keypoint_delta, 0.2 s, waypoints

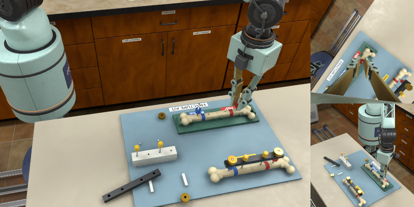R 285 691 699, 0 100 0, 65 0 -76, 17. Base. Camera 775, 1 71 70, 100 -1 0

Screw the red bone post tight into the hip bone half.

R500500500523500501477501498 B501500500
